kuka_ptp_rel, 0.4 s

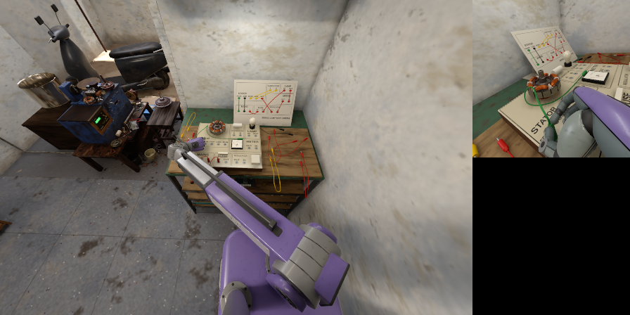R joints -48 78 186 -60 -70 154, 670 439 933, 70 26 -67, 34 -94 0, 0, tips 19 36 105, 20 56 103, 7 32 77, -8 29 70, -17 30 61. Torso joints 697. Base. Head 2 55. Camera 28 176 1666, 58 2 -82, 4 -100 0

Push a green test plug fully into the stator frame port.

PTP_REL {A1 0.01, A2 -0.63, A3 2.4, A4 -0.20, A5 0.32, A6 0.56}
SET_thumb({thumb_x -1.1, thumb_y 0.2, thumb_z -1.4})
SET_middle({middle_x 0.1, middle_y -0.5, middle_z -3.8})
SET_ring({ring_x 0.2, ring_y -0.6, ring_z -3.4})
SET_little({little_x 0.4, little_y 0.0, little_z -0.9})
